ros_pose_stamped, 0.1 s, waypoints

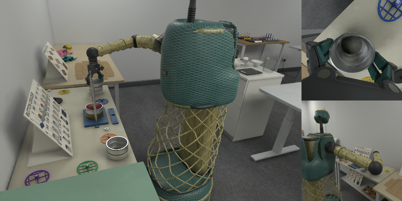R 499 -533 84, 0 1 -100, 89 46 0, 102. Base. Camera 812 995 698, -42 -79 -45, -89 45 4
pose: {position: {x: 0.4991, y: -0.5332, z: 0.0843}, orientation: {x: -0.519, y: -0.854, z: -0.003, w: 0.004}}
gripper: {position: 0.1020}
base: {forward: 0.0000, left: 0.0000, turn_left: 0.000}

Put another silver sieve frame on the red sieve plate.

pose: {position: {x: 0.4989, y: -0.5333, z: 0.1319}, orientation: {x: -0.524, y: -0.852, z: -0.001, w: 0.003}}
gripper: {position: 0.0923}
